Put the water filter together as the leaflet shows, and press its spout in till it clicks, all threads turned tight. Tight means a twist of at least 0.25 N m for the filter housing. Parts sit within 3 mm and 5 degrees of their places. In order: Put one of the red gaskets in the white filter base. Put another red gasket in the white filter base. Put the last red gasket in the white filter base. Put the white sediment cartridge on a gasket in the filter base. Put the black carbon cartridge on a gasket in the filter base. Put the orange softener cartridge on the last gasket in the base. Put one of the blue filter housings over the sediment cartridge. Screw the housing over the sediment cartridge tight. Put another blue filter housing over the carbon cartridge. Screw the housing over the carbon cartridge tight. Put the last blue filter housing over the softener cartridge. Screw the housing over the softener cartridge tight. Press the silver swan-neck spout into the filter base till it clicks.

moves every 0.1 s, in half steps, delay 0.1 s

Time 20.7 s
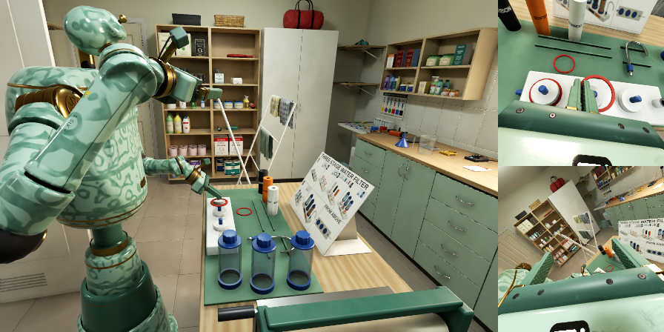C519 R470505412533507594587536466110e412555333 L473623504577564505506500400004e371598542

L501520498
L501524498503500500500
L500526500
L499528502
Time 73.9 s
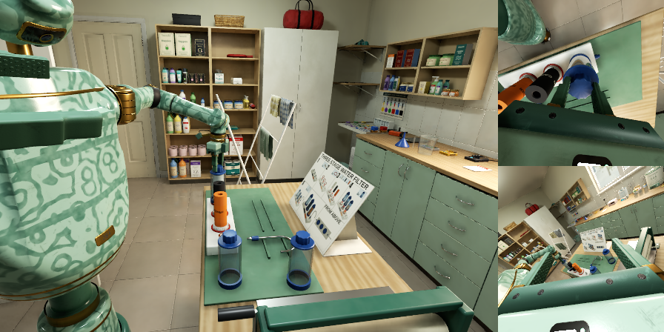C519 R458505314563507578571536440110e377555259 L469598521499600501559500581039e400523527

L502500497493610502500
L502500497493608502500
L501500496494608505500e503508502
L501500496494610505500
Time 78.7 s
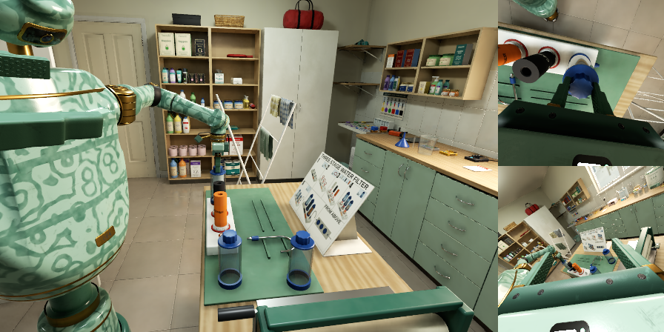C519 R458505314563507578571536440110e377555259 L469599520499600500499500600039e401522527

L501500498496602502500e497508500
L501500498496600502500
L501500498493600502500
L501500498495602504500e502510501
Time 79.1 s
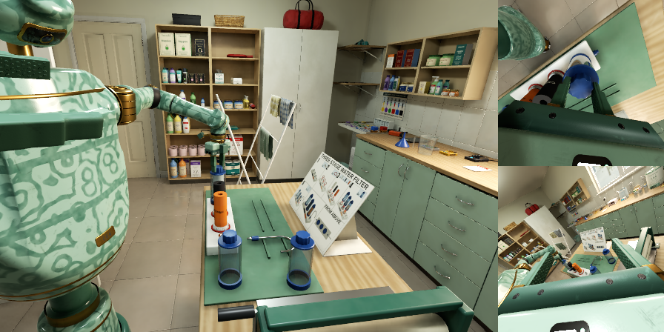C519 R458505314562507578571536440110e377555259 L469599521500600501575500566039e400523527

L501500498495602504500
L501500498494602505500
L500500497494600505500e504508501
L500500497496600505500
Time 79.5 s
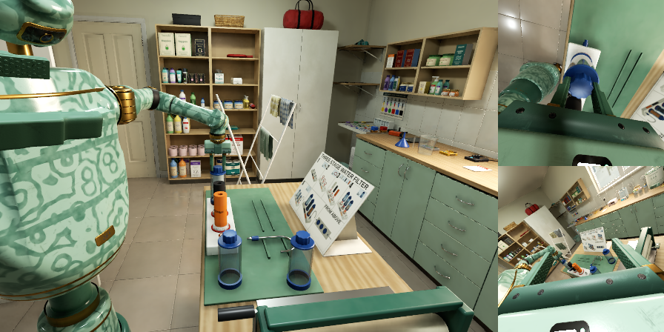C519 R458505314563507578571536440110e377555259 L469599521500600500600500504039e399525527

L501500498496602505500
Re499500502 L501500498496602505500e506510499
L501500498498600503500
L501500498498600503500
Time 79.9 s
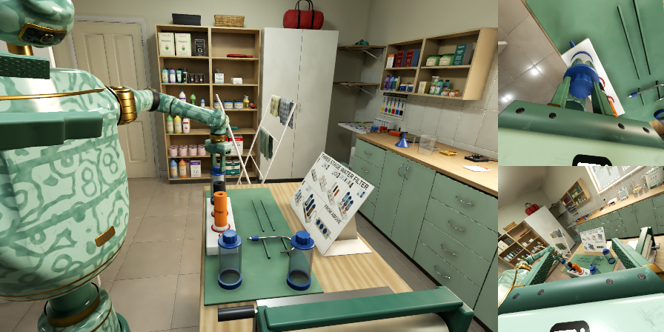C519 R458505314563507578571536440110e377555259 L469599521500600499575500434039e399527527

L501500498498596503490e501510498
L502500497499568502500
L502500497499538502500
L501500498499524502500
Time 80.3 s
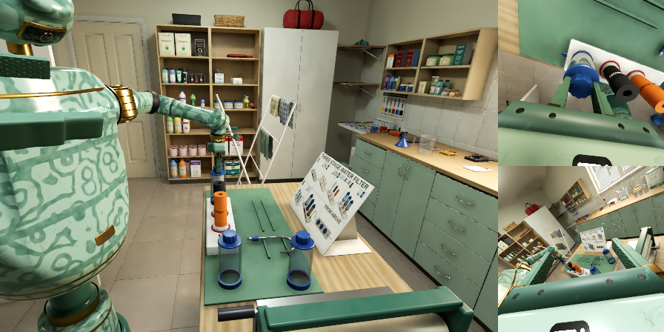C519 R458505314563507578571536440110e377555259 L469599521499600500516500401038e399529527

L501500498499522502500
L501500498500500500500
hold
hold
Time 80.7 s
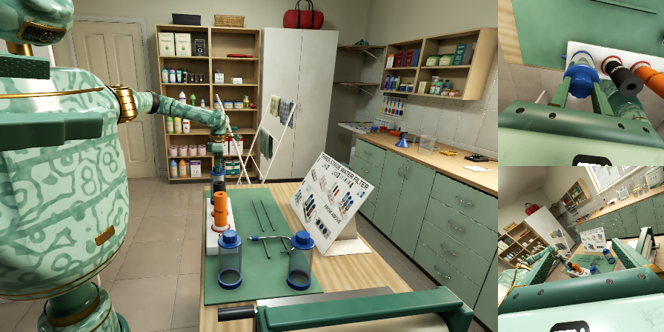C519 R458505314563507578571536440110e377555259 L469599521499600500509500400038e399528527

hold
hold
L501500498500502500500
L501500498500506500500
L501500498500508500500
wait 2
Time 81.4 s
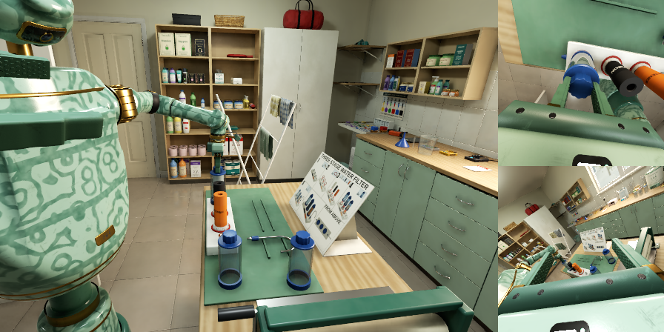C519 R458505314563507578571536440110e377555259 L469599521500600500507500400038e399528527

L501500498500504500520
hold
hold
hold
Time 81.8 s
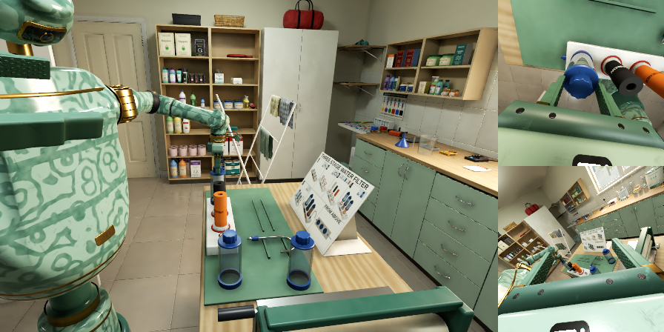C519 R458505314563507578571536440110e377555259 L469599520500600500506500400058e399528527

L499496502
L499478502
L501460498500498500500
L507454490500488500500
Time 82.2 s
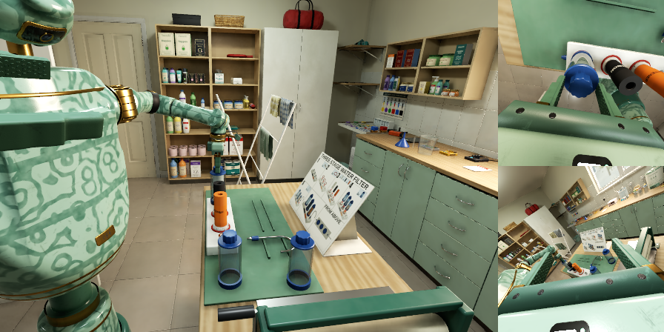C519 R458505314563507578571536440110e377555259 L469597521500600500505500400058e398528527

L514462478500474500500e514496501
L528482456503450500500e534496501
L540498440503430500500
L547508430501418498500
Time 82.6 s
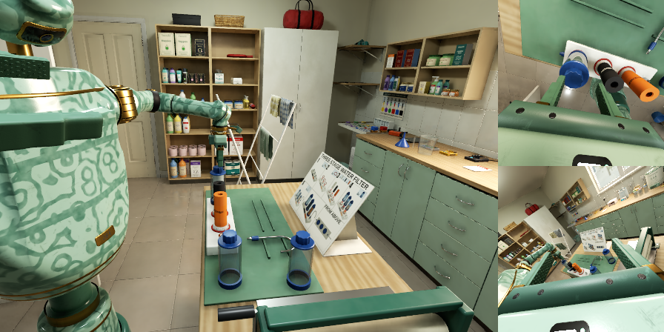C519 R458505314563507578571536440110e377555259 L473590515500600500526500403058e401527527

L549510424501412498500
L550508423502410497500
L550508423502410497500
L550508423502410497500
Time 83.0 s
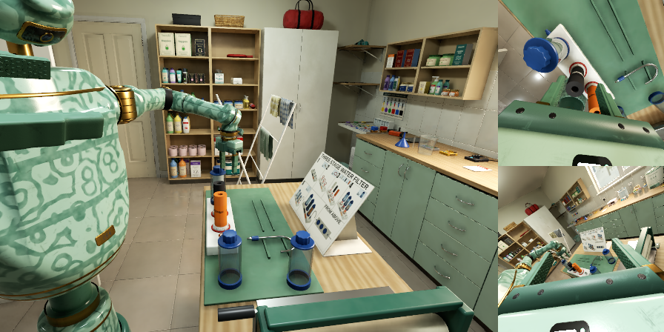C519 R458505314563507578571536440110e377555259 L483592499499600500579501438058e417524526

L550508423502410497503
L549508424501410496500
L549508424501410496500e578494466
L549508424501410496500
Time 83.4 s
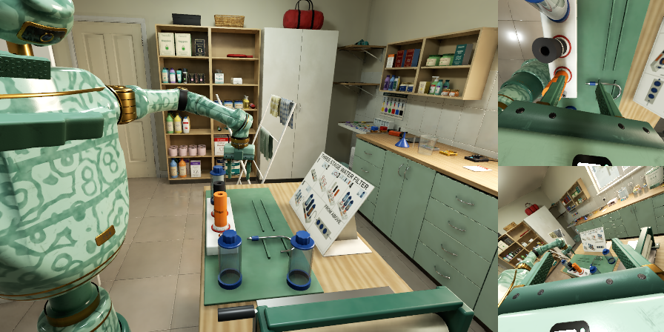C519 R458505314563507578571536440110e377555259 L494594482499600500600501502058e434525520

L552506424501410496500
L550508423500410497500
L550508423500410497500
L549508424501410496500
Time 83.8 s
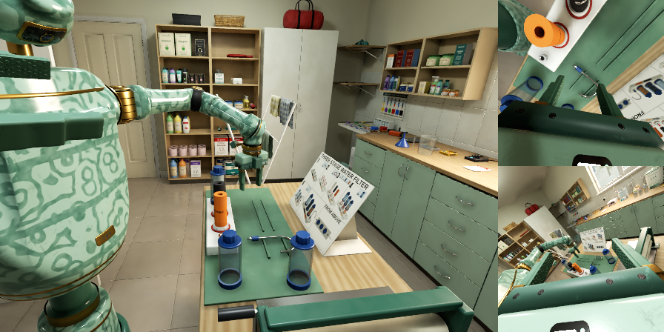C519 R458505314563507578571536440110e377555259 L506596463499600500571500570061e455523507

L549508424501410496500e565492433
L550506423501410496500e561488428
L550506423501410496500e552490427
L549506424501410496500
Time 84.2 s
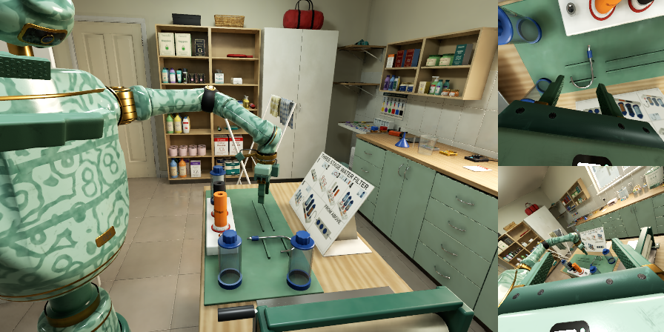C519 R458505314563507578571536440110e377555259 L516598448499600501519500598061e465522496

L549508424501410496500
L549510424499410494500
L550508423499410494503
L550508423499410494500
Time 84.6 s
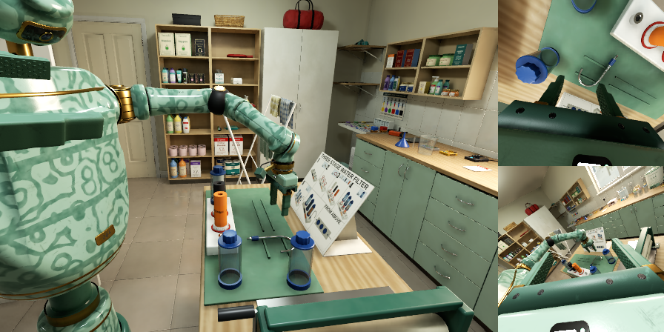C519 R458505314563507578571536440110e377555259 L528600429499600500445499584064e477522472

L549506424499412494500
L545506429501418496500
L538506439500428497500
L525504464500456497500
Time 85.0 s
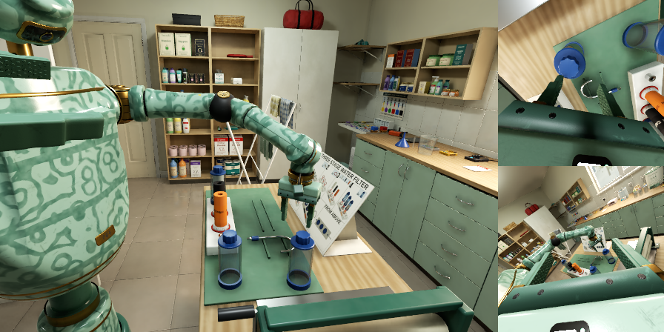C519 R458505314563507578571536440110e377555259 L538602412499600500406499534064e481526449

L508502489500484497500
hold
hold
hold
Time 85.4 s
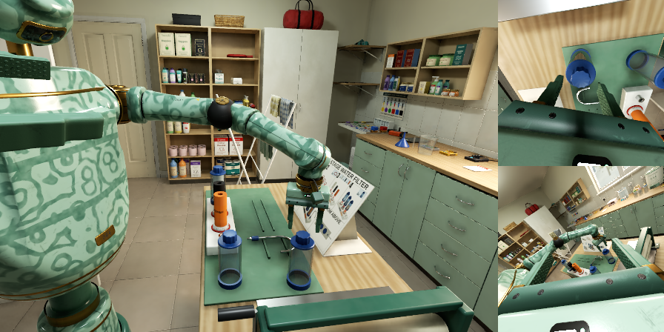C519 R458505314563507578571536440110e377555259 L540602409500600500402500521064e481527446

hold
hold
hold
hold
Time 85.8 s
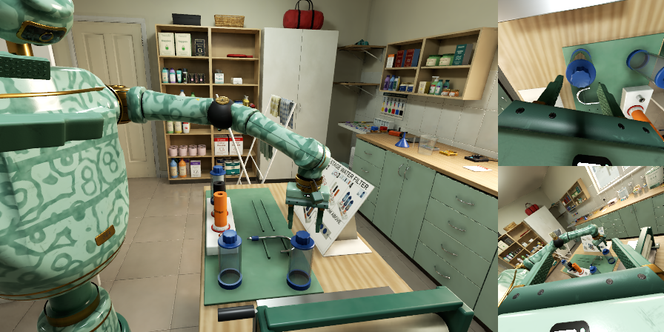C519 R458505314563507578571536440110e377555259 L540602409500600500402500522064e481527446

hold
hold
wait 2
L498516499500498500500
L498532499
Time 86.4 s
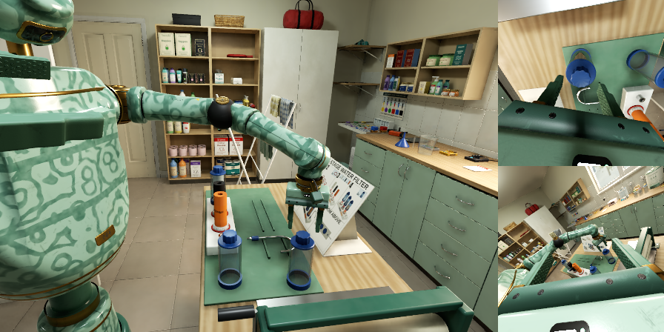C519 R458505314563507578571536440110e377555259 L540602410500600500402500522064e481527447

L500538497500498500500
L501536498
L500524500
hold
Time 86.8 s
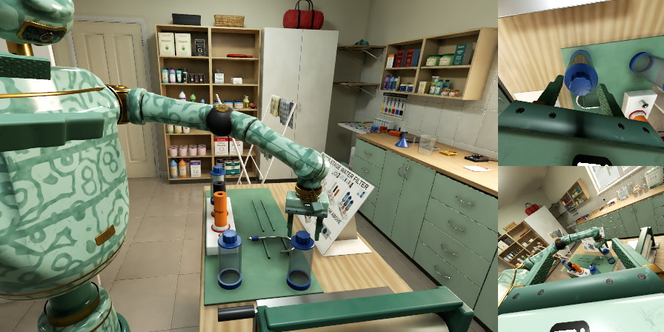C519 R458505314563507578571536440110e377555259 L540610409500600500402500520064e480533443

hold
L497500500500500500466
hold
hold
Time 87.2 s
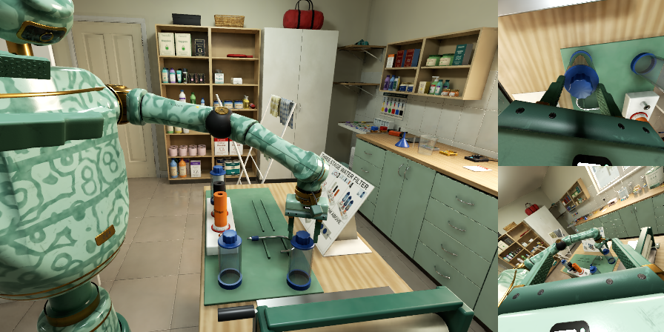C519 R458505314563507578571536440110e377555259 L540611409500600500402500520043e480534443

L500498500
hold
hold
hold
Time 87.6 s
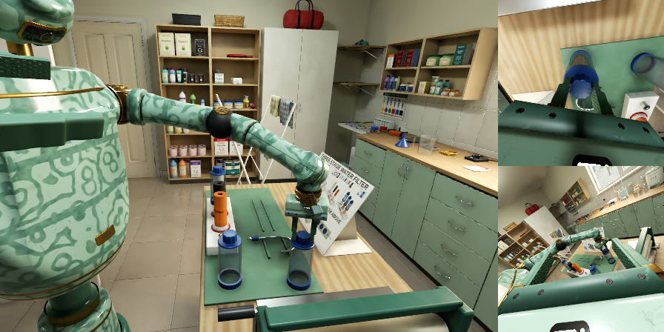C519 R458505314563507578571536440110e377555259 L540611409500600500402500520038e480534443

hold
L498480503e504476511
L497460510
L492442534
L486434559500502500500
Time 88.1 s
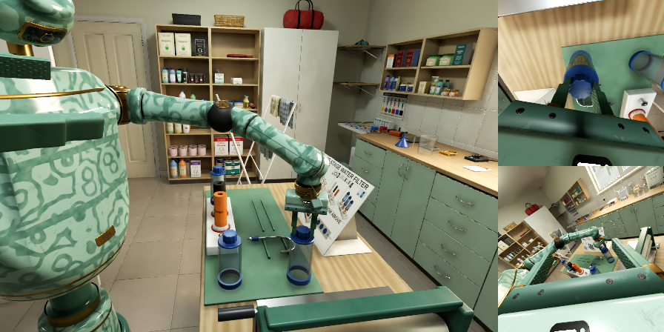C519 R459505314563507578571536440110e377555259 L539604412500600500402500520038e481526449

L481434576499504502500
L479438582499504502500
L478438583499504502500
L478436583500504503500
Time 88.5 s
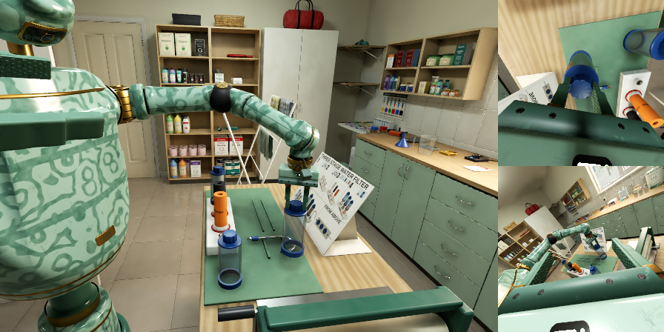C519 R458505314562507578571536440110e377555259 L535590429501600500403501524038e478515469

L478436583500504503500
L478438583500504500500
L478438583500504500500
L478438583500504503500
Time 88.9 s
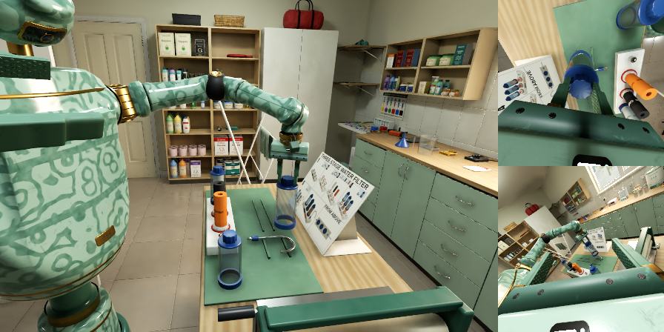C519 R458505314562507578571536440110e377555259 L531579445501600500404501526038e472510482

L476440582500504503500
L469442582500506500500e454474558
L456450579500506500500e445482564
L439462575499504502500
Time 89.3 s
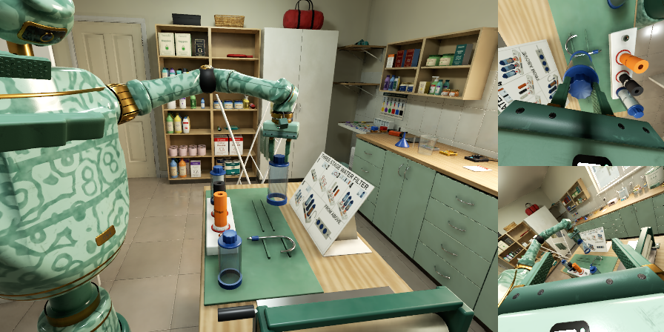C519 R459505314562507578571536440110e377555259 L526566462501600500405501530038e463505495

L424478565500504503500
L415488557500506503500
L409494552499506502500
L407498548499504502500
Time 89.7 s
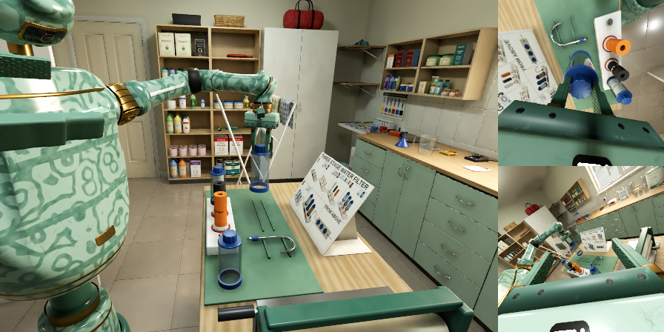C519 R458505314562507578571536440110e377555259 L509562476501600500406501534038e448506510

L405500547499504502500
L406500545500504503500
L406500545500504503500
L409500545499506502500
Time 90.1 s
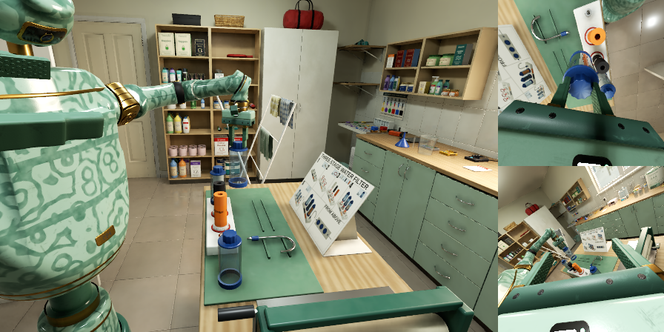C519 R458505314562507578571536440110e377555259 L486562488501600500407501537038e425522524

L420500540e422554517
L436500535502502501500e438528509
L462498521
L487498508
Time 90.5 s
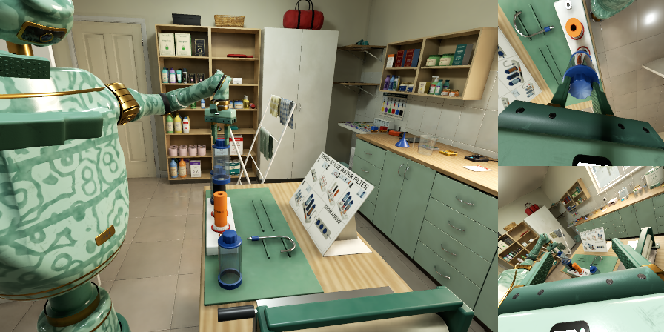C519 R458505314562507578571536440110e377555259 L473562495501600500408501539038e413530526

L499498502
hold
hold
Le496490502
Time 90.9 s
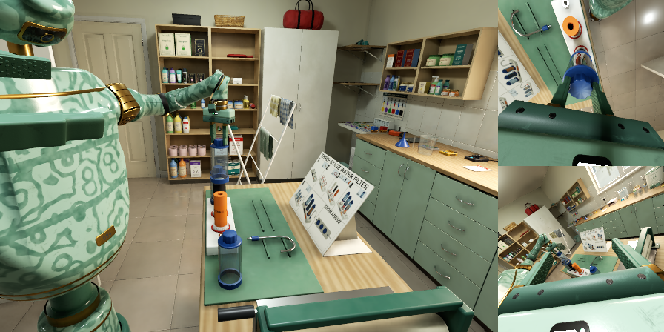C519 R458505314563507578571536440110e377555259 L473562495500600500408500539038e411531526

hold
hold
hold
L496516499
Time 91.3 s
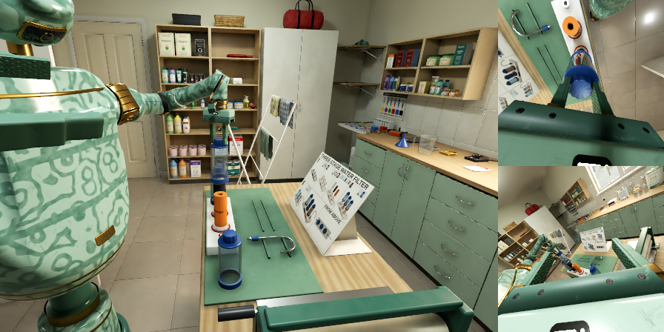C519 R458505314563507578571536440110e377555259 L473562495501600500408500539038e410529526

L493538500
L494562498
L496578499
L498588499500502500500
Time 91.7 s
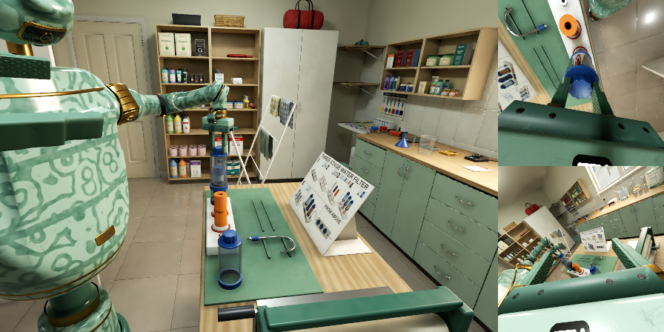C519 R458505314563507578571536440110e377555259 L472572495501600500408500539038e408532526

L498588499
L497578500
L497566500
L499546502
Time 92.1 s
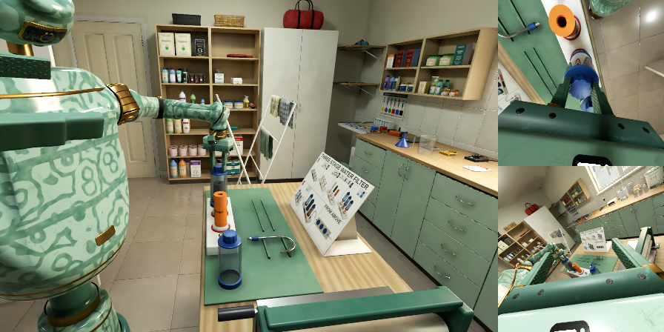C519 R458505314563507578571536440110e377555259 L472592495501600501408500540038e406534526

L500528500e504490501
L498518499e503484502
L497514500
L497508500
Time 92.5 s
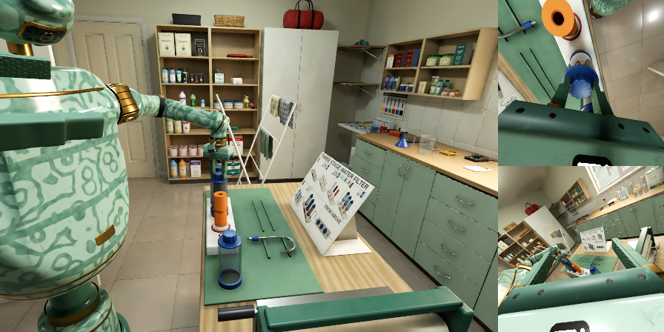C519 R458505314563507578571536440110e377555259 L472597494502600500408502540039e407532526

hold
hold
hold
L499500502500500500500
hold
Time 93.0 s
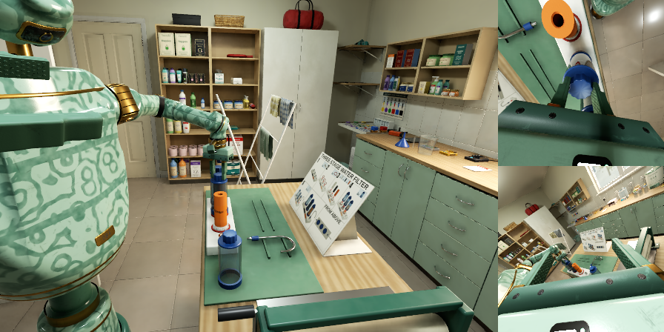C519 R458505314563507578571536440110e377555259 L472597494502600500408502540038e407532526

hold
hold
L500498500
hold
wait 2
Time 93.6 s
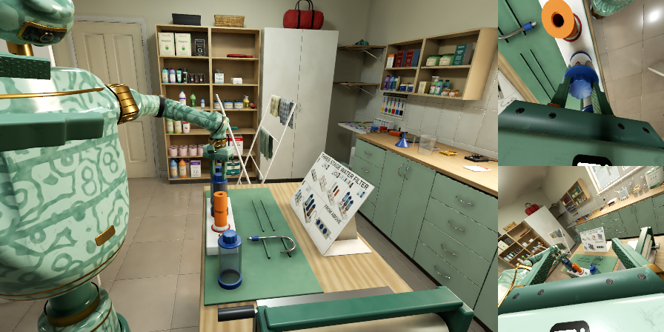C519 R458505314562507578571536440110e377555259 L472597494502600500408502540038e407532526

L499498502500508500505
L498500503500544503500
L499502504502584504500
L498502503501604506500
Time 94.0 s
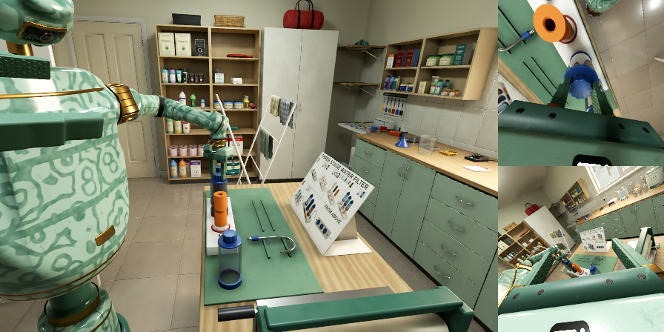C519 R458505314563507578571536440110e377555259 L472597494502600500426502567039e406532526

L498500503501608506500
L499500502502608507500
L500500500504608505500e511502498
L500500500502608504500
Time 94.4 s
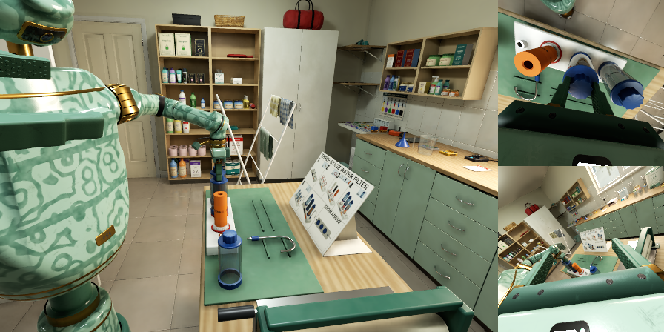C519 R458505314562507578571536440110e377555259 L472598495502600499498501600039e406532526

L500498500502608504500
L500498497502608504500
L500498497502608504500
L500498497503608502500
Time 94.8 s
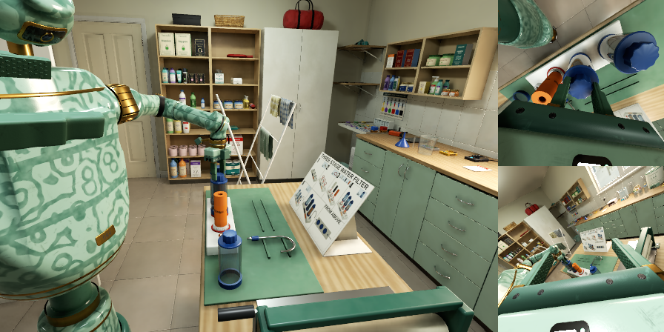C519 R458505315562507578571536440110e377555259 L472598495501600500564500577039e407532526

L498498496500608503500e500504500
L498498496500608503500
L498498496500608503500
L496498495500608503500
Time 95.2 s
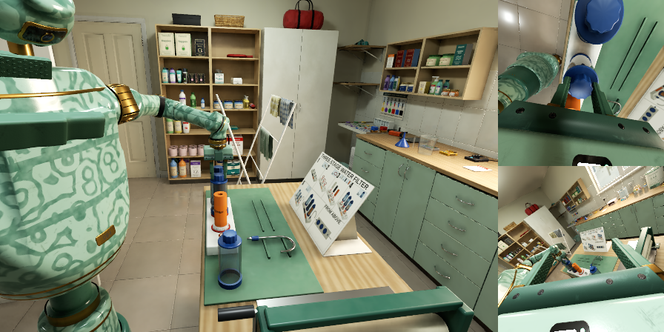C519 R459505315563507578571536440110e377555259 L472598495502600500600498506039e407532526

L496498495501608506500
L496500495501610506500
L496500495501602506500e506504499
L494498495501568506500
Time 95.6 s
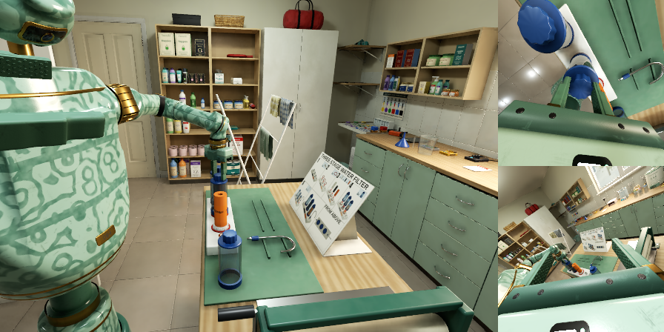C519 R458505314563507578571536440110e377555259 L473598495503600500573498432039e407531526

L494500495501526506513
L494500495502470504500
L495500496500420503500
L500498500500398500500e504494501
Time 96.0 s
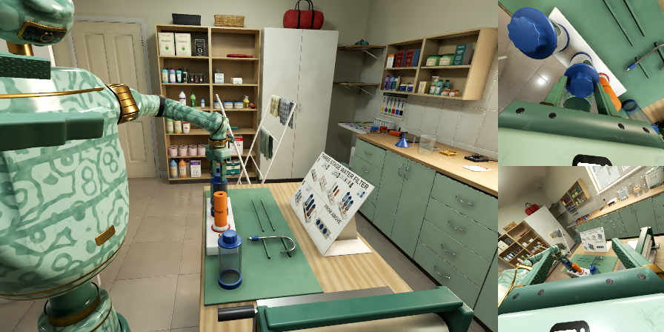C519 R458505314563507578571536440110e377555259 L472598494502600501571499430052e407532526

L499500502500396500500
L499500502501396498500
L500500500501396498500e503498500
L500498500501396498500
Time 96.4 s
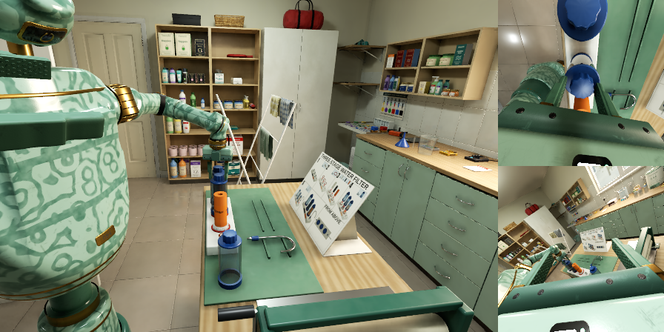C519 R458505314563507578571536440110e377555259 L472598494501600501600499501052e407530526

L500498500501396498500
L500500500501396498500e499498502
L500500500500394497500
L498500499500394497500
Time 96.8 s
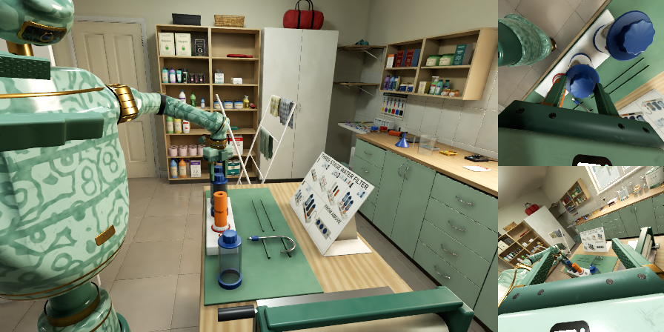C519 R458505314563507578571536440110e377555259 L472598494501600501570499572052e408529526

L497500500501396498500e500498500
L499498502501396498500
L500498500500396497500
L500500500500396497500
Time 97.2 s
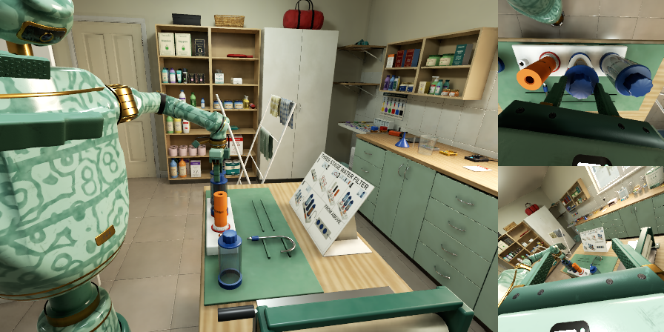C519 R458505314563507578571536440110e377555259 L472598494501600501488500599052e408528526

L500500500501396498500e500500500
L500500500501396498500
L500498500500396497500
L500500500500396497500
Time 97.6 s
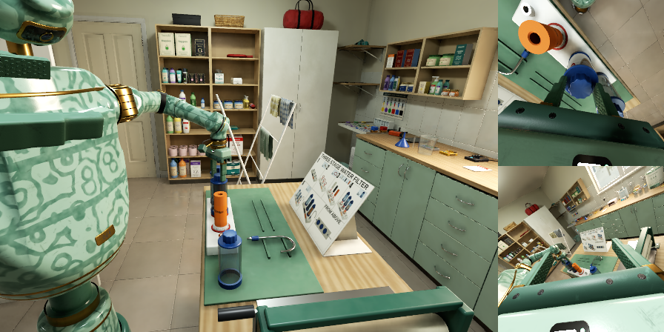C519 R458505314563507578571536440110e377555259 L472598494501600501427500569052e408528526

L500500500501396498500e500500500
L500498500501396498500
L500498500502402497500
L498500499501434498500
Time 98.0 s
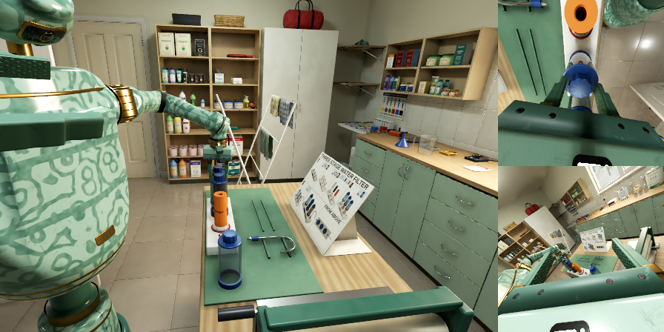C519 R458505314563507578571536440110e377555259 L472598494500600501401501489052e409527527

L498500499498474499482
L500500500500532500500e494504501
L497500500500580503500
L497500500499602502500
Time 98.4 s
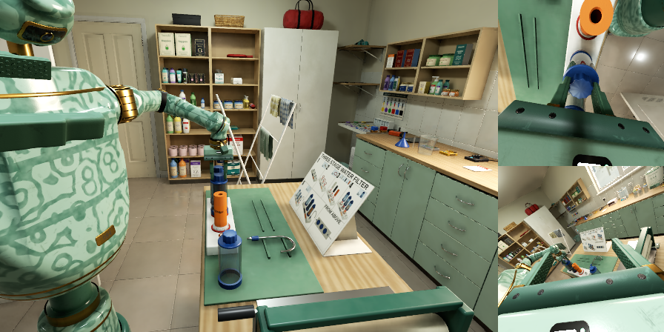C519 R459505314563507578571536440110e377555259 L472598494501600501400501496039e409527527

L497500500499606504500e498508499
L497500500499606504500
L497500500499606504500
L497500500501604506500
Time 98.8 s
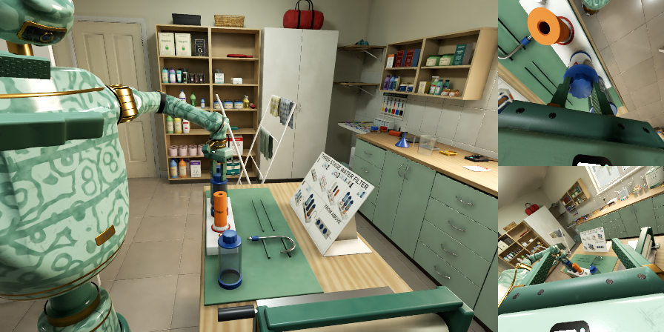C519 R458505314563507578571536440110e377555259 L472598494502600500427501568039e408528526

L497500500502604504500e504506498
L497500500502604504500
L498500499502604504500
L498500499502604504500e503504500
